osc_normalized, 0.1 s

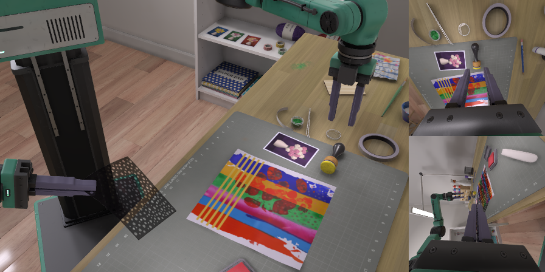R 427 15 143, 21 94 -26, -5 -25 -97, 2. L 421 560 135, 10 -2 -100, 81 58 7, 32. Camera 957 21 679, -71 29 -65, 38 93 0

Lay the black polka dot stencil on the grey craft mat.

[0.021, 0.137, -0.001, 0.000, 0.000, 0.000, 1.00, 0.003, 0.001, -0.002, 0.000, 0.000, 0.000, 0.20]
